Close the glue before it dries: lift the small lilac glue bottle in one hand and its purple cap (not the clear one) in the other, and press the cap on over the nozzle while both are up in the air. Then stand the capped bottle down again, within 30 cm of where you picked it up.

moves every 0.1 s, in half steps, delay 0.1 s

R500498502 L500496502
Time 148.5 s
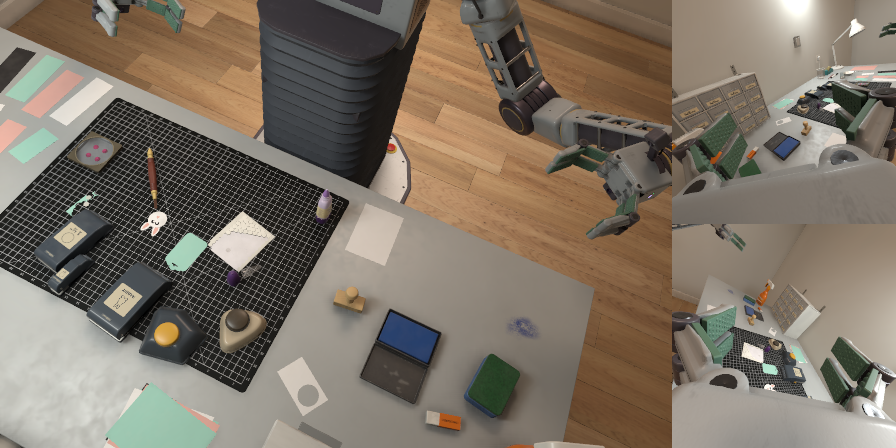C558 R433651449560507421427464442112e411691584 L606651368407507465465494593112e632703466

R504502492502500502500 L492502508
R509508476506500504500 L479512515500502498500
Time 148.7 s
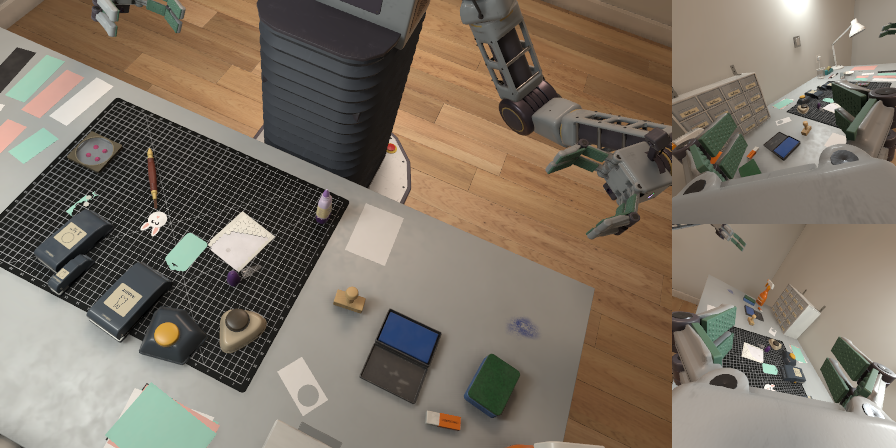C558 R433651449560508421427464441112e410690584 L606651368407507465465494593112e632703466

R513512460510498506500 L467520521500502496500
R518516451514498506500 L459526525500504494500
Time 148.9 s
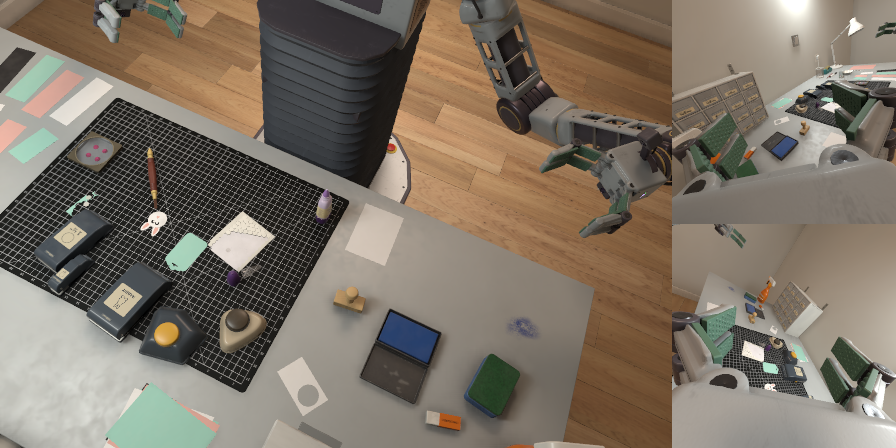C558 R435652444561512422429465439112e405687581 L603653370406508466465494594112e631705469

R520520445516498507500 L455528527500504494500
R520518449514498508495e431426454 L457528527500504494496
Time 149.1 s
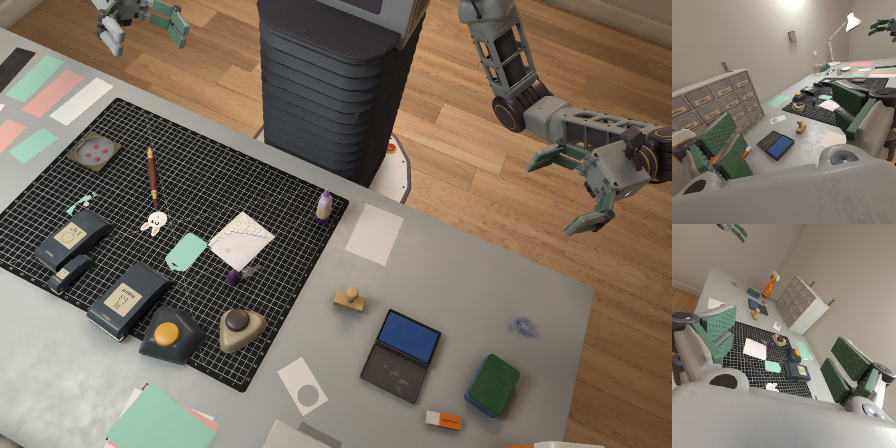C558 R437655438561518423430467437112e397680576 L598657372406510467466495594112e629707472

R513516456512500508500e443428460 L463522525500504494500
R511514464510502506500e461454461 L469520521
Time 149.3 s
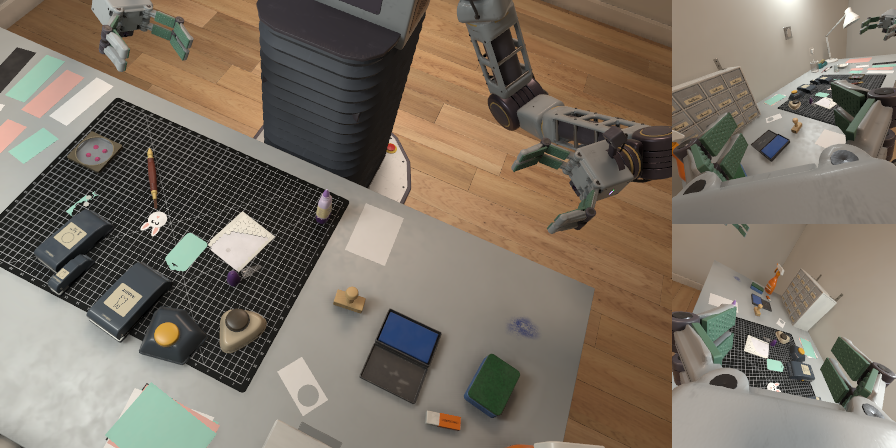C558 R439657433561523424432468435108e391673572 L594660375406512468467496594108e628708474

R511514466510500504500e478488453 L471518519500504496500
R513514466510500504500e490512446 L471518519500504496500
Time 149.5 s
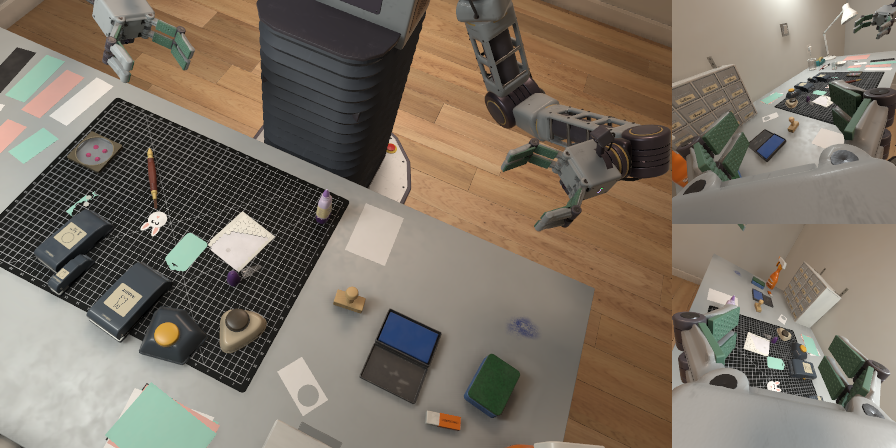C558 R440659429561526425432469434107e389671568 L591662377406513469468496595108e627710476

R513512462510500506491e496522440 L471518519500502496493
R519516457512498506500e504538424 L465524521500502496500
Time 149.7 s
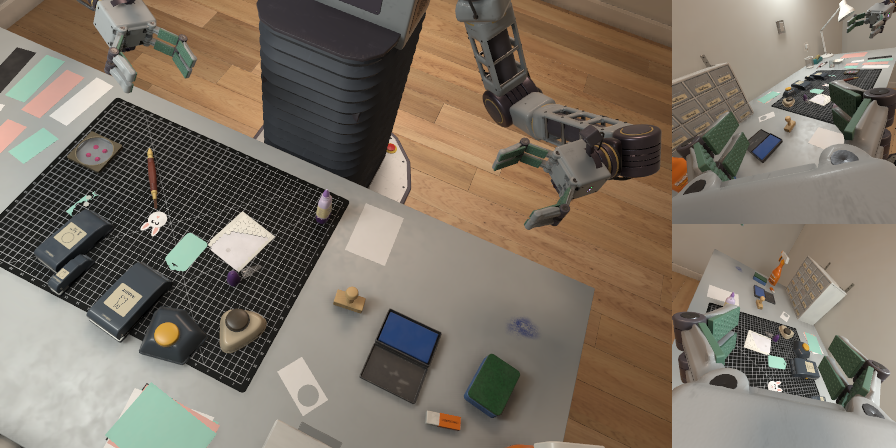C558 R441660425561530426433470432101e388673562 L588664379406515470469496595103e626710479

R522518451514498508500e511548414 L459526523500504494500
R522520449514498508491e519550407 L457528525502504494493
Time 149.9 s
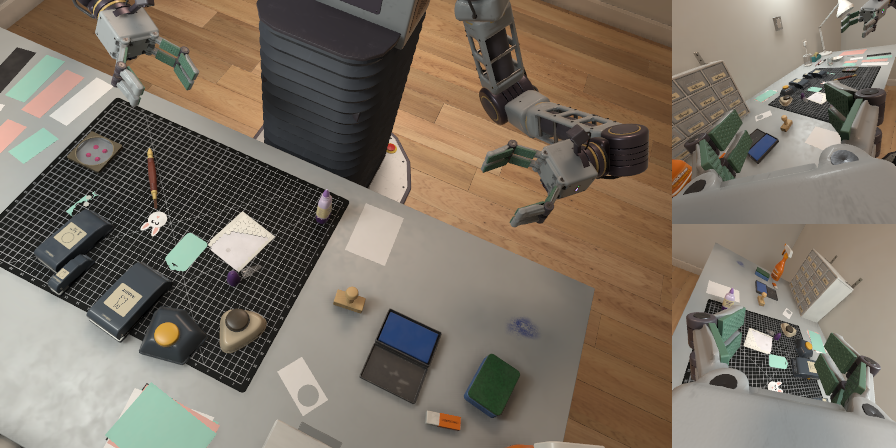C558 R443662420560536429434472430098e389678552 L583667381406517471470497595101e624711481

R524524443516498509500e519536405 L453534528502504494500
R528528435518498509500e515518398 L447538532500506494500
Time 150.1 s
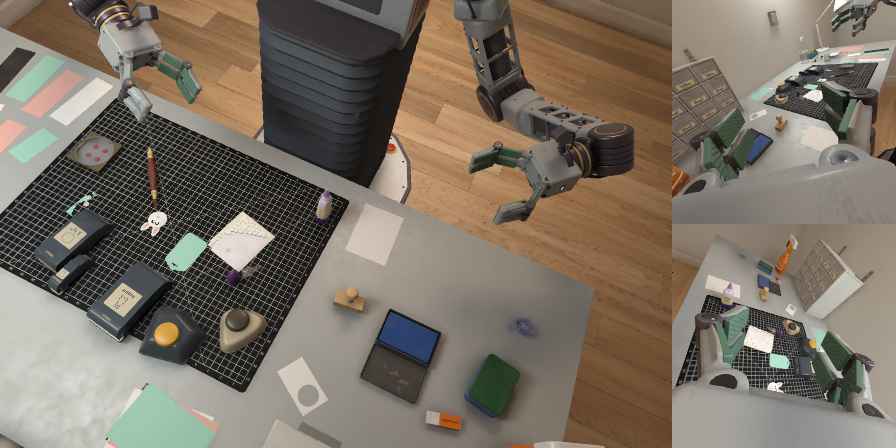C558 R446665413560541431436474428089e391683543 L578671383406519472471497596094e623713485

R530530429520498511490e516504392 L441542534500506492493
R531538421522498513500 L435548536500506490500
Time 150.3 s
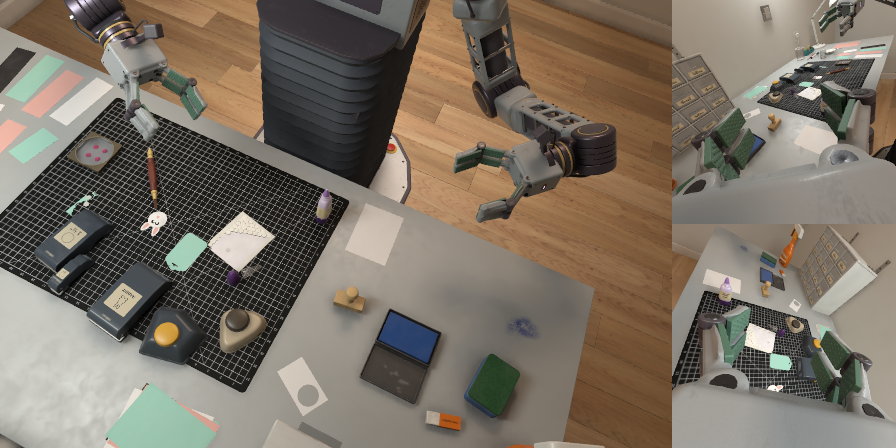C558 R449669405559548435437477426082e393683531 L572675387406521474473498596088e621714489

R535540415524498515488 L429552538500506490491
R537544415526498515500 L427554540502506490500
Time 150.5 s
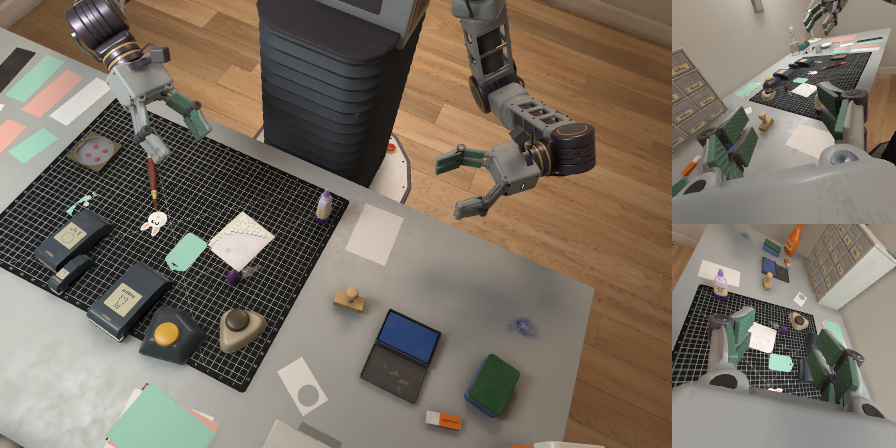C558 R452673396557556440439481423072e395683519 L564681391406525476475499597081e619714493

R537546415524498515489 L427556538502506490492
R535552417524498513500 L429556536500506490500
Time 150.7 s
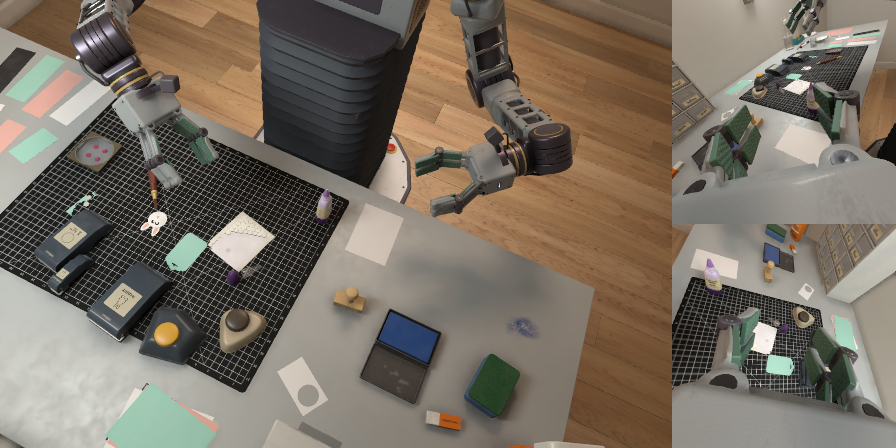C558 R456679387555564447441485421063e399681507 L557687394407529478477499597074e618715498

R535556419524498513488 L427558534500508490492
R534560425524498515500 L427560530500508490500
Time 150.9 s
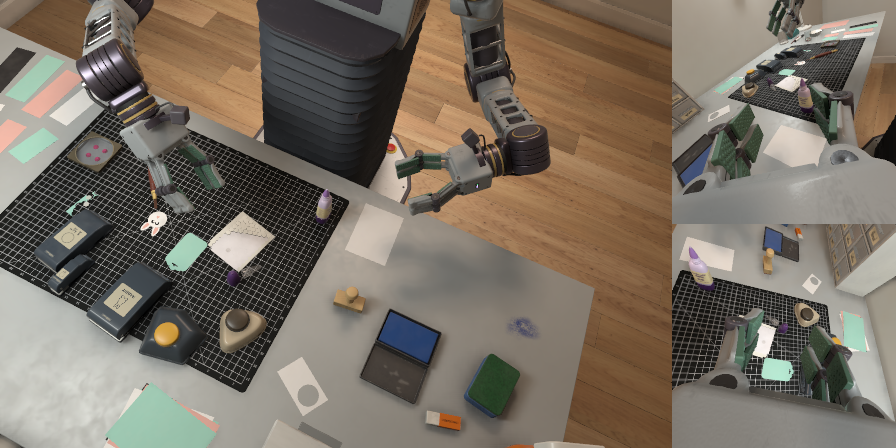C558 R460685378553571454443490419053e405678496 L549694398407532480479500598067e616715501

R534562431524498515496 L429562526502506490497
R534566443522498513500 L435560520502504490500
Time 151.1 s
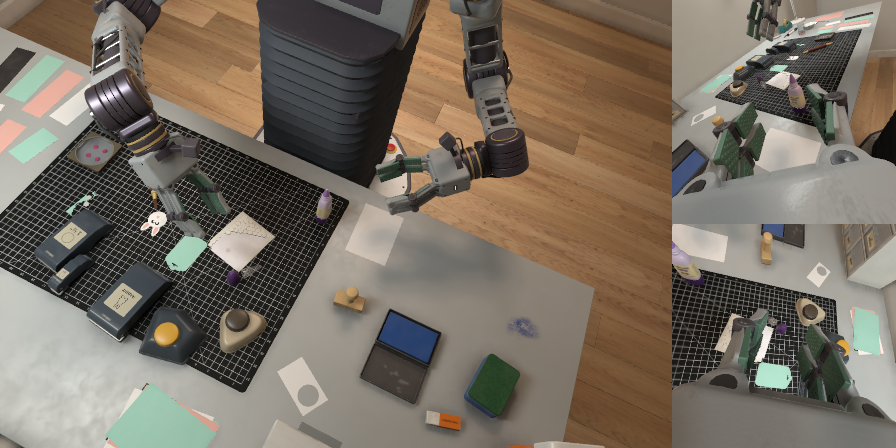C558 R463692370549578461444494417050e412675486 L541700400408535483482500598064e615715503

R527562459518498511500 L446552512500504492500
R517548477512500508500 L462536507500504494500e486508494
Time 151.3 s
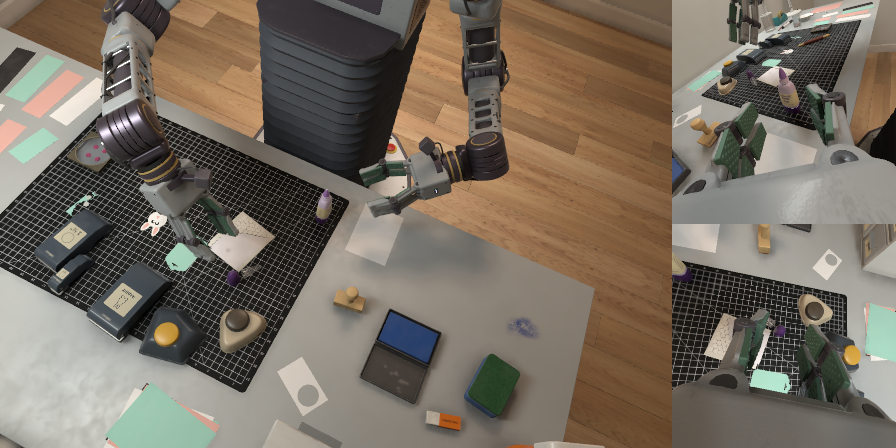C558 R467699365547582468445498416049e418673480 L535706402409538484483500599064e614715504

R508528490508500504500 L478520503
R502512500 L490508502
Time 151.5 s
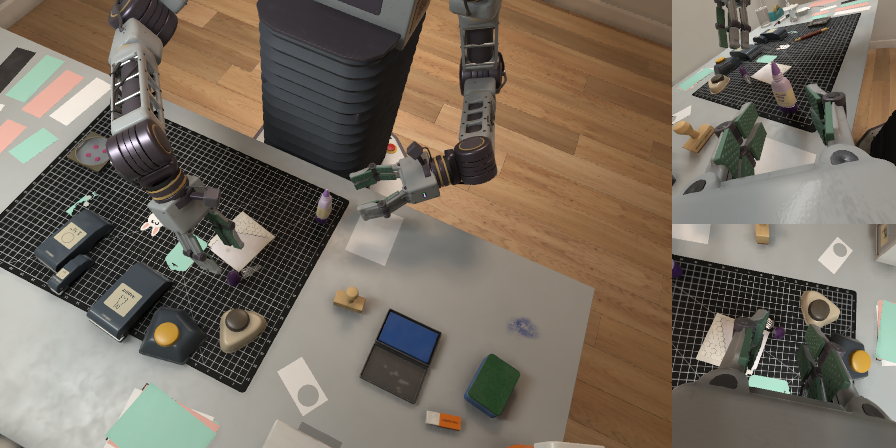C558 R468702363545584471445500416049e421672477 L532709402409539485484500599064e613716503

hold
hold
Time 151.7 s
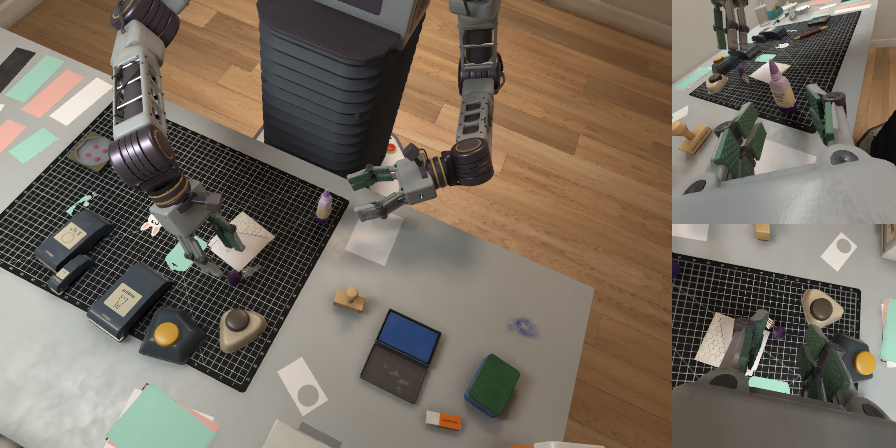C558 R468703363545584471445500416050e421672477 L532710402409539485484500599064e613716503

hold
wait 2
R500494504 L500494504
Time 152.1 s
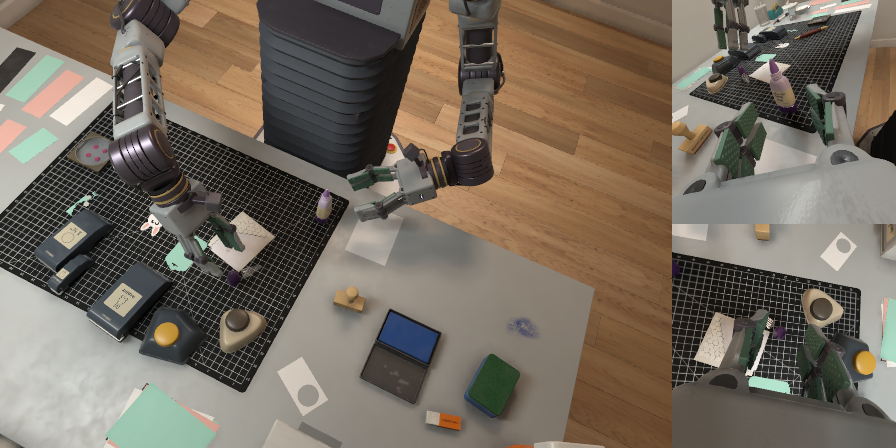C558 R468703363545584471445500416050e421672477 L532710402409539485484500599064e613716503

hold
hold
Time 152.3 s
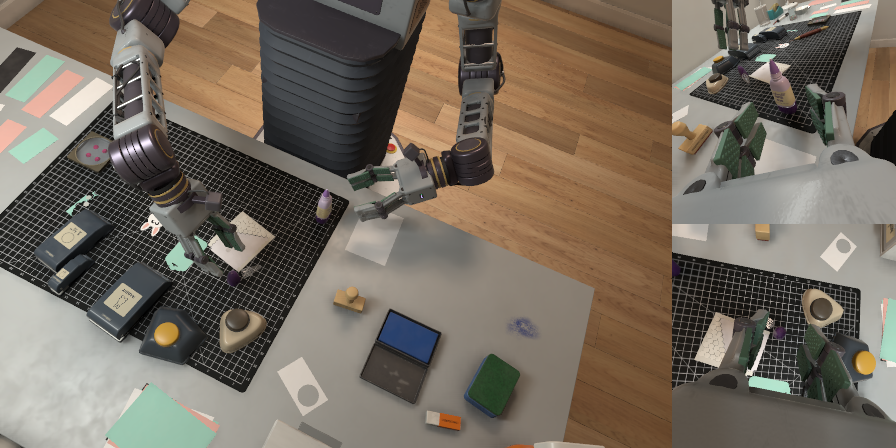C558 R468703363545584471445500416050e421672477 L532709402409539485484500599064e613716503

hold
R504506500 L484502499
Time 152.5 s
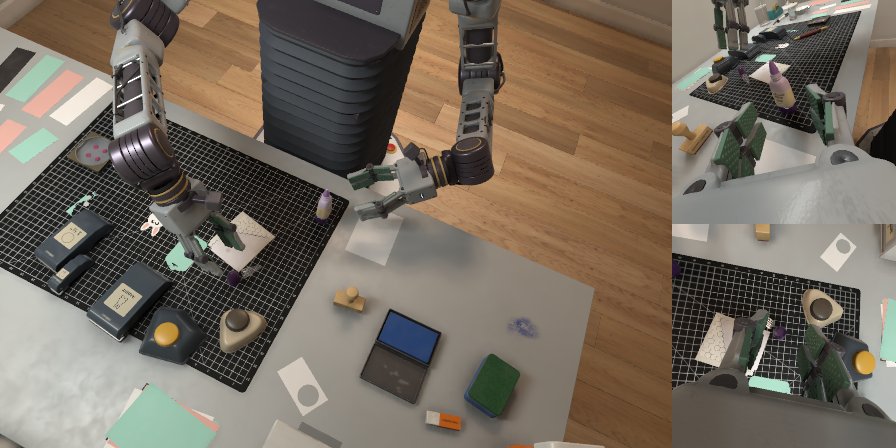C558 R468703363545584471445500416049e421672477 L532709402409539485484500599064e613716503

R510518496500500500492 L468510495500500500492
R516534493 L450520492
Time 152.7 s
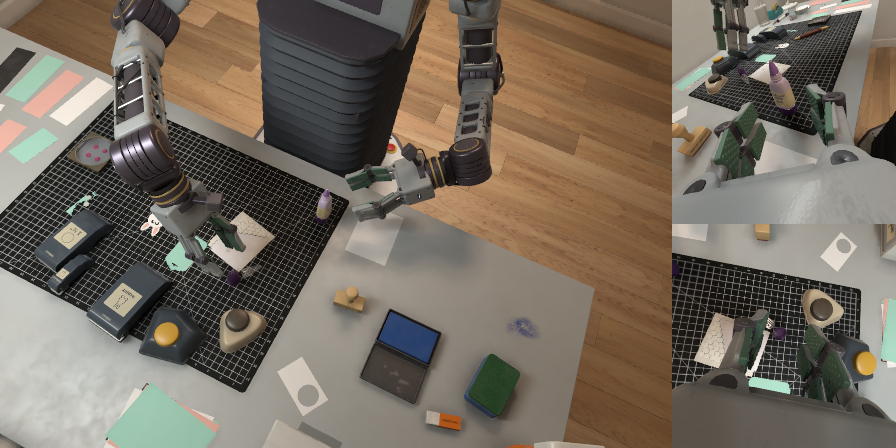C558 R469705363545584471445500416048e422673477 L529710401409539485484500599064e612716502

R518542491498500502490 L440526492500500498489
R516540491e516504493 L440524492
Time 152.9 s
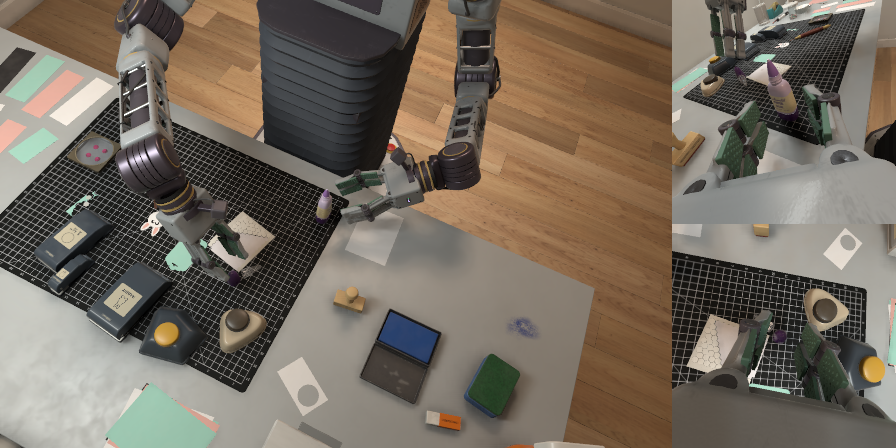C558 R471710361545584471445500416038e424674476 L523713400409539486484500599053e609718500

R512532492 L450520494
R508520496500502500500 L466514497498500500500
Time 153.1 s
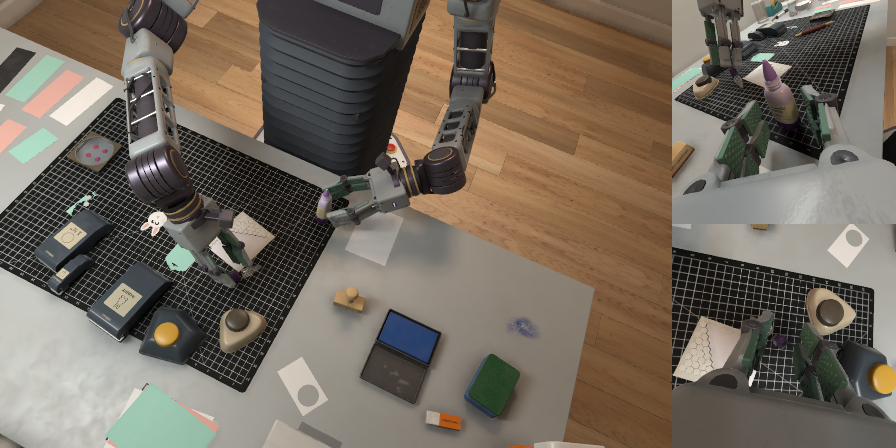C558 R472714360545585470445500416038e425674475 L517716399409540486484500599053e607719498

R506512500 L480508499
R502504502
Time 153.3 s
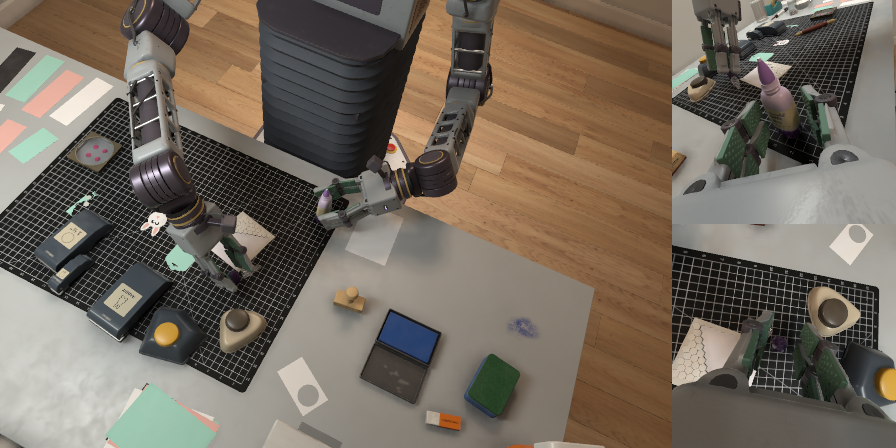C558 R473715360544585470445500417038e426675475 L515717399409539486484500599053e606719498

L498498502
hold
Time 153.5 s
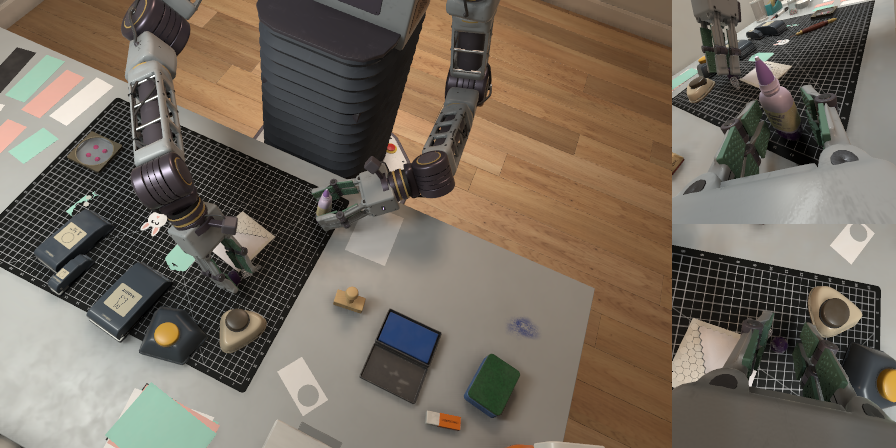C558 R473716360544585470445500417038e426675475 L514717399409539485484501599053e606719498

R500496502500500500462 L498498502500500500460
L498498502500500500460
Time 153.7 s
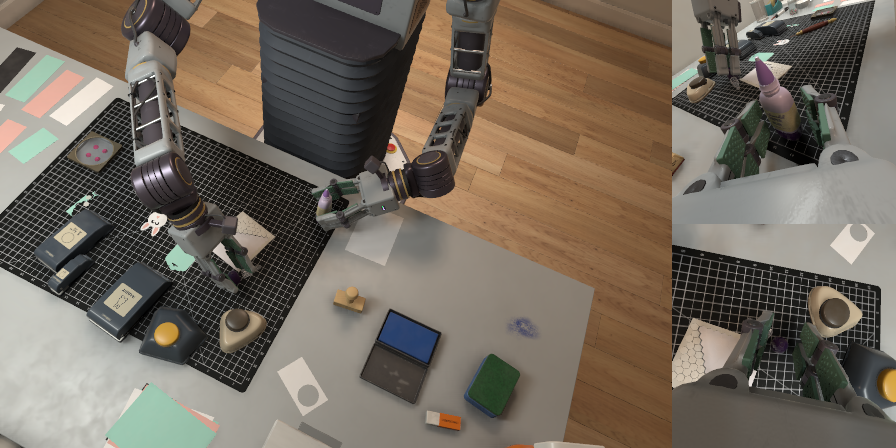C558 R473716360544585470445500417037e426675475 L514717399409539485484500599051e605719498

L500496502500500500460
L500496502500500500463
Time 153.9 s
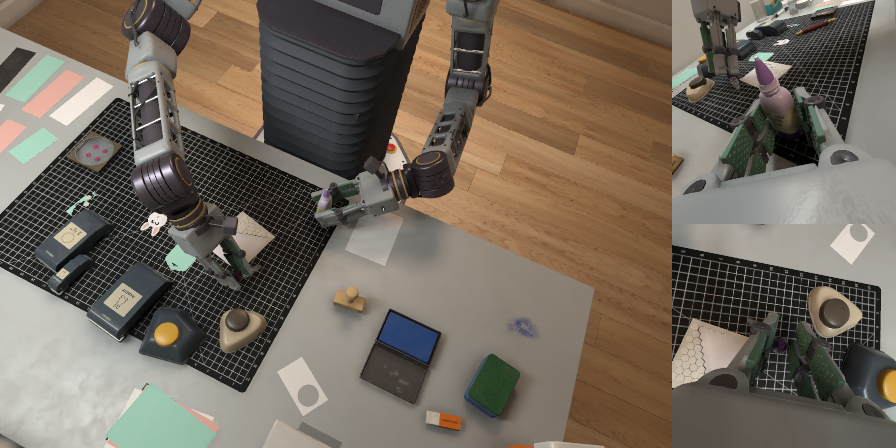C558 R473716360544585470445500417020e426675475 L514717399409539485484500599035e605719498

hold
hold
hold
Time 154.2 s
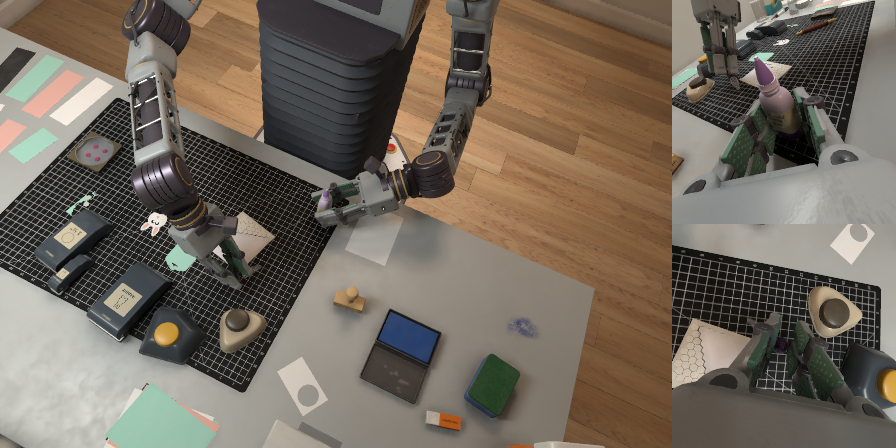C558 R473716360544585470445500417020e426675475 L514717399409539486484500599035e605719498

hold
R500482504 L500490502
R500464506 L500482502
R506434508498498500500 L498468502
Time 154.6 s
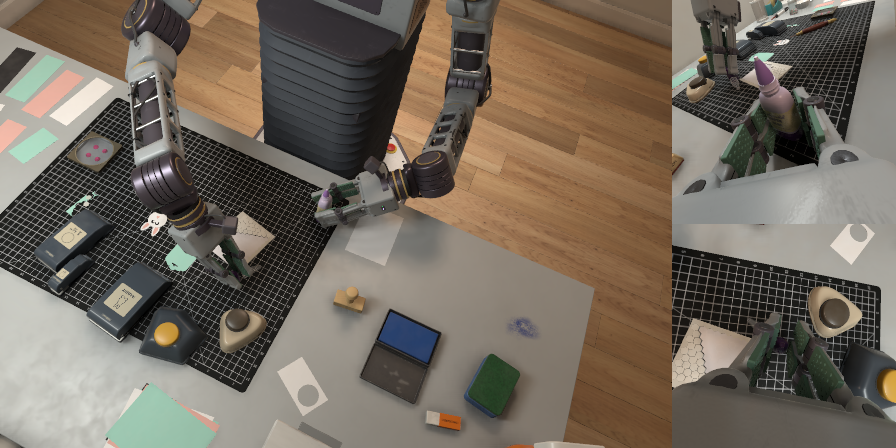C558 R473714360544585470445500417020e425674475 L514716399409539486484500599035e605719497

R512412514500496500500 L496456502
R519400523500494500500 L494450500
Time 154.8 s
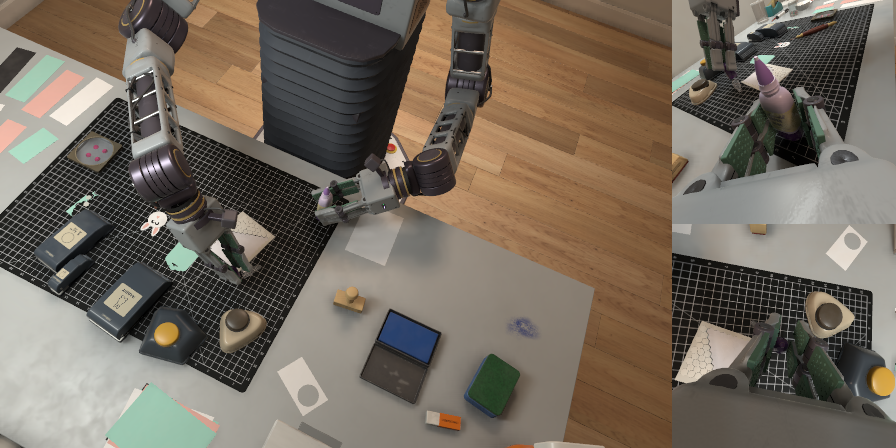C558 R474706361545584470445499416020e424672475 L514713399409539486484500599035e605719496

R523402529502492500500 L490450500
R529408535502492500500e490470492 L486452498
